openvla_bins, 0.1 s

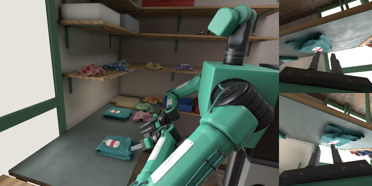R 22 229 953, -83 51 22, 13 56 -82, 30. L -18 278 787, -77 44 47, -56 -9 -83, 30. Base. Camera 1387, 5 -96 -28

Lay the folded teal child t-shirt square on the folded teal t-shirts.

126 127 129 116 134 129 69 127 128 129 139 122 120 69 128 128 128
